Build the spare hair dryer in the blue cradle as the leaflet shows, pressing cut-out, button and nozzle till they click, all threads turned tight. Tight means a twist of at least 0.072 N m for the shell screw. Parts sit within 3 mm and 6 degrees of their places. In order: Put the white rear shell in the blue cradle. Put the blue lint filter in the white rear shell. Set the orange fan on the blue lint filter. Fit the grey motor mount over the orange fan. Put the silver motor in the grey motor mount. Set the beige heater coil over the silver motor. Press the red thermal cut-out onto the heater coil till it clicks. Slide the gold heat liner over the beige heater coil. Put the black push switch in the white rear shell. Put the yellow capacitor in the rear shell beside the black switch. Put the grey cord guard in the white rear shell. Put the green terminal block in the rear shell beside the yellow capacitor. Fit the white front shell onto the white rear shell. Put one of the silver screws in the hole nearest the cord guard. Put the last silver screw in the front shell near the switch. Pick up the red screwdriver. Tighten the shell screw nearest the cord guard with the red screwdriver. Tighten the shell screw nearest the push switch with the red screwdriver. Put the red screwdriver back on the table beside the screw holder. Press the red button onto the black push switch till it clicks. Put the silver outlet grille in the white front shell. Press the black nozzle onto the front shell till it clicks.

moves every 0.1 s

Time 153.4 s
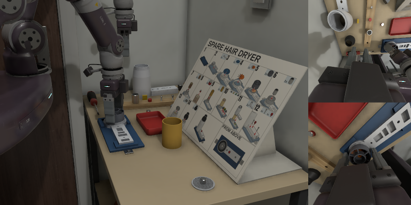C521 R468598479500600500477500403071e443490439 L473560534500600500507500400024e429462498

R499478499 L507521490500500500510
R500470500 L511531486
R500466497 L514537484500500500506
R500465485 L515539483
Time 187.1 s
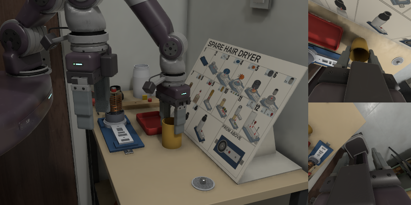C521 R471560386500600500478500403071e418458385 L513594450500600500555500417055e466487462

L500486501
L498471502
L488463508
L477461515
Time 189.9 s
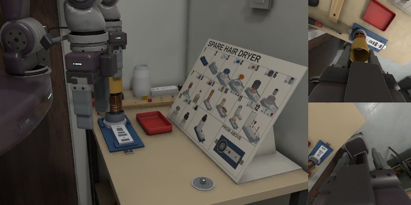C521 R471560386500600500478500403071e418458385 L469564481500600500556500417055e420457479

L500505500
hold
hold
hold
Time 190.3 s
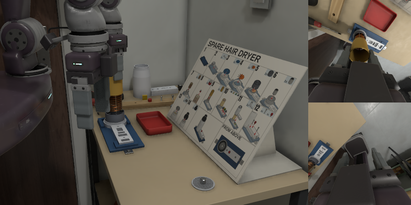C521 R471560386500600500478500403071e418458385 L469565481500600500556500417055e421458479

L499506500
L499513500
L500515500
L500514500
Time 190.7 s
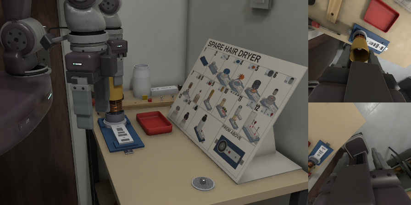C521 R471560386500600500478500403071e418458385 L469570481499600500556501417055e425459479

L499513500
L499514500
L499514500
Re500501500 L500514500e516503500
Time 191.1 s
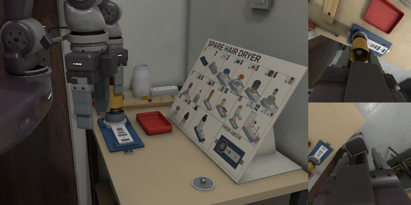C521 R471560386500600500478500403071e418458385 L469577481499600500556501417055e430461479

L500514500
L499513500
L499507500
hold
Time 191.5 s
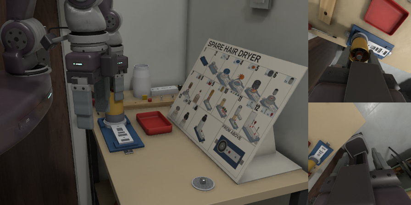C521 R471560386500600500478500403071e418458385 L469582481499600500556501417055e436463479

hold
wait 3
L499500500500500500511
hold
hold
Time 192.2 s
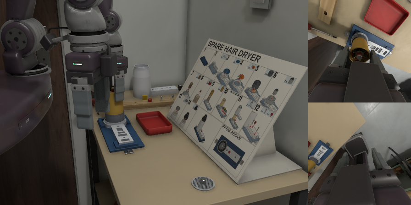C521 R471560386500600500478500403071e418458385 L469582481499600500556501417066e436463479

hold
hold
hold
L499489500
L499478500
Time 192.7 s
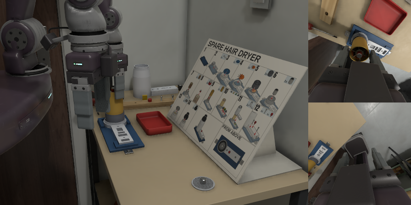C521 R471560386500600500478500403071e418458385 L469580481500600500556500417066e434462479

L499470500
L501467503500501500492
L509473516501501499500
L519483531502500498490
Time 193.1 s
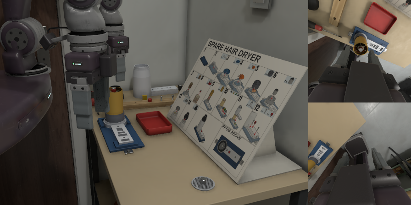C521 R471560386500600500478500403071e418458385 L470567484501600501555500417058e424458480

L526495540502500497500
L529505543502501497491
L529509544503501497500
L528510544503501496500
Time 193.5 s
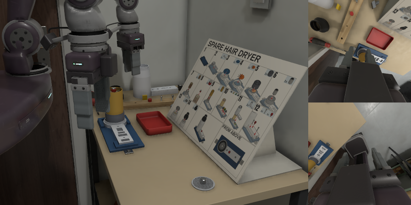C521 R471560386500600500478500403071e418458385 L484568504505600503555500416039e432461486

L528510544503501495500
L528510544503501496500
L529509545503500496500
L529509545503500496500
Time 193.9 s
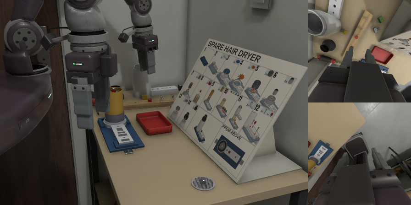C521 R471560386500600500478500403071e418458385 L496572524511599506554499416039e443467496

L528510544503501496500
L528510544503501496500
L528509544504501496500
L528510544504500495500
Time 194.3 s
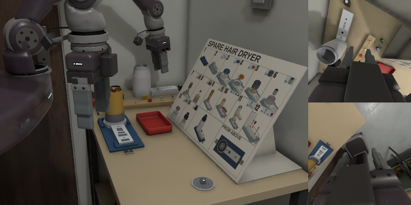C521 R471560386500600500478500403071e418458385 L507576540515598509552500415039e452476506

L528510544503500495500
L528509544503501496500
L528509545503501496500
L528510544503501495500
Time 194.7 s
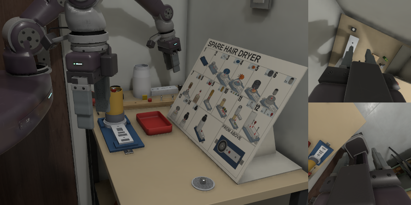C521 R471560386500600500478500403071e418458385 L519581560520597512552500414039e459490517

L526514541503501495500
L523518536503500496500
L514522522
L504523508
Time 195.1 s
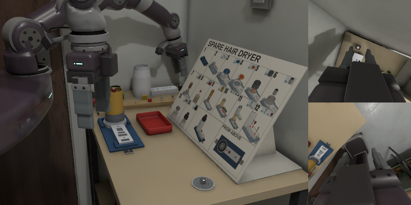C521 R471560386500600500478500403071e418458385 L528590575524596514551500414039e464507525

L500515501
L499506500
hold
hold
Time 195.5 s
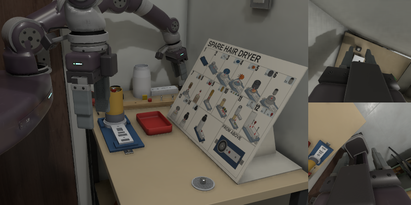C521 R471560386500600500478500403071e418458385 L528593575525596515551500414039e465510526

hold
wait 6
L499498498
hold
hold
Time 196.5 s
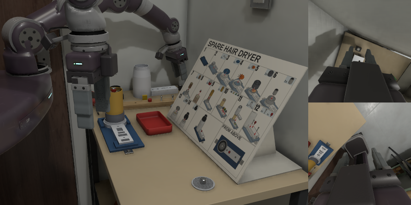C521 R471560386500600500478500403071e418458385 L528593575525596515551500414039e465509526

hold
L498510499
L497520500500499500500
L498523500
